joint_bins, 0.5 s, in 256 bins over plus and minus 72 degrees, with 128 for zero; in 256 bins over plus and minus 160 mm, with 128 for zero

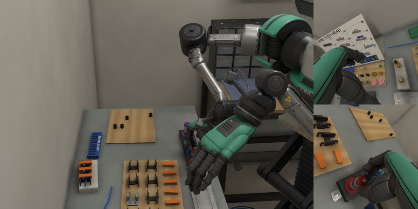R joints 94 47 -115 129 -120 106 -17, 351 -210 75, 2 0 -100, 23 -97 1, 17, tips 15 32 124, 25 64 125, 6 62 125, -10 43 56, -22 42 51. L joints 66 34 -32 101 42 -103 34, 564 191 321, 0 0 -100, -100 0 0, 96, tips 15 12 123, 21 -106 124, 4 -106 125, -13 -107 122, -28 -104 102. Torso joints 282. Base. Camera 958 721 827, -39 -79 -47, -90 44 0

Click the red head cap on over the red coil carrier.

129 127 125 127 128 126 129 4 128 128 128 128 128 128 128 128 128 128 128 128 128 128 128 128 128 128 128 128 128 128 255 128 128 128 128 128 128 128 128 128 128 128 128 128 128 128 128 128 128 128
